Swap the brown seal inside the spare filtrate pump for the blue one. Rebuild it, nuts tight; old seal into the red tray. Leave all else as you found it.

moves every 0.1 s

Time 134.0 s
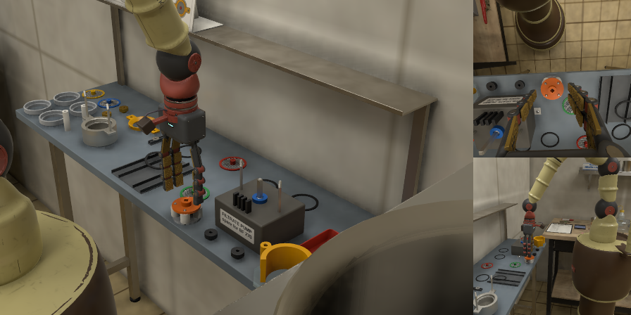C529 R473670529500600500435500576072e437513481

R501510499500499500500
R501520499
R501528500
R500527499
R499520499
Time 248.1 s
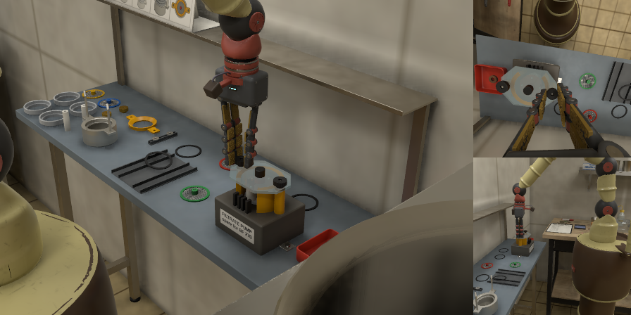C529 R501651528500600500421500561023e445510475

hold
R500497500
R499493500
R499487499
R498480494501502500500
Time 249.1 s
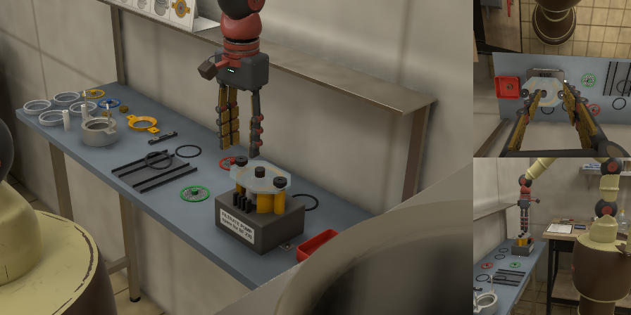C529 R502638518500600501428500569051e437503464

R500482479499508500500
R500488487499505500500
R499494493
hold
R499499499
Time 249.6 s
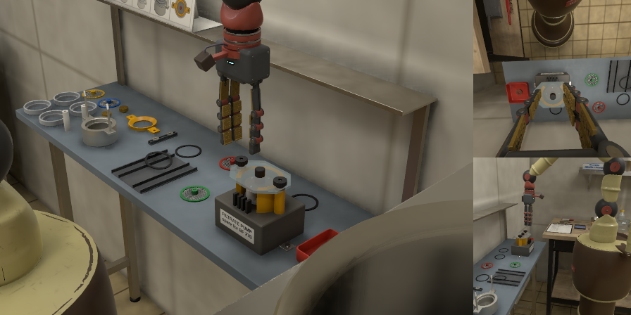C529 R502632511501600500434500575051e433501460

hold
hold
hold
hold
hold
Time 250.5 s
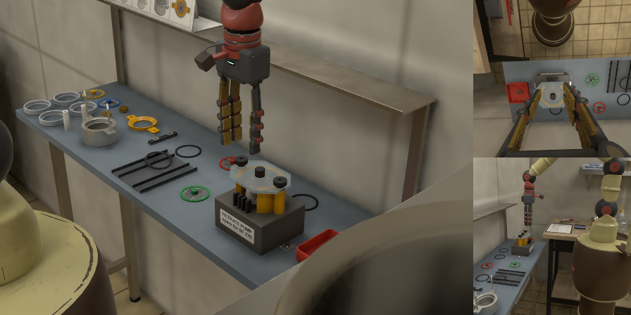C529 R502632511500600500434500575051e433501460

done
